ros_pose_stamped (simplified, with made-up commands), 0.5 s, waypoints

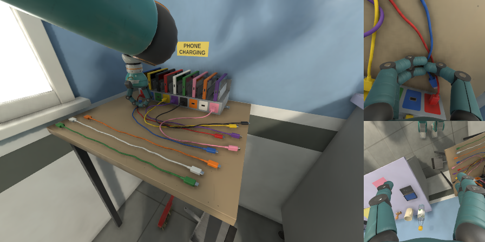R 361 -92 446, 0 0 -100, 0 100 0, 126, tips 0 -75 146, 12 74 147, -12 74 147. L 419 583 3, 0 -1 -100, -60 80 0, 0, tips 0 8 130, 12 -3 131, -12 -3 131. Base. Head 46 31. Camera 171 65 254, 60 62 -52, 72 -70 0
right_pose: {position: {x: 0.3608, y: -0.0917, z: 0.4463}, orientation: {x: 0.000, y: -1.000, z: 0.000, w: 0.001}}
right_gripper: {position: 0.1261}
right_thumb: {thumb_x: 0.0000, thumb_y: -0.0749, thumb_z: 0.1456}
right_index: {index_x: 0.0115, index_y: 0.0736, index_z: 0.1467}
right_middle: {middle_x: -0.0115, middle_y: 0.0736, middle_z: 0.1467}
left_pose: {position: {x: 0.4185, y: 0.5826, z: 0.0028}, orientation: {x: 0.314, y: -0.949, z: 0.003, w: 0.003}}
left_gripper: {position: 0.0000}
left_thumb: {thumb_x: 0.0000, thumb_y: 0.0078, thumb_z: 0.1300}
left_index: {index_x: 0.0115, index_y: -0.0033, index_z: 0.1311}
left_middle: {middle_x: -0.0115, middle_y: -0.0034, middle_z: 0.1312}
base: {forward: 0.0000, left: 0.0000, turn_left: 0.000}
head: {pan: 0.802, tilt: 0.542}

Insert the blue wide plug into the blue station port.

right_pose: {position: {x: 0.3605, y: -0.0918, z: 0.4466}, orientation: {x: -0.001, y: -1.000, z: 0.000, w: 0.000}}
left_pose: {position: {x: 0.3995, y: 0.5578, z: 0.0068}, orientation: {x: 0.314, y: -0.949, z: 0.003, w: 0.003}}
left_thumb: {thumb_x: 0.0000, thumb_y: -0.0031, thumb_z: 0.1231}
left_index: {index_x: 0.0115, index_y: 0.0055, index_z: 0.1262}
left_middle: {middle_x: -0.0115, middle_y: 0.0054, middle_z: 0.1263}
base: {forward: -0.0006, left: 0.0003, turn_left: 0.000}
head: {pan: 0.799, tilt: 0.541}
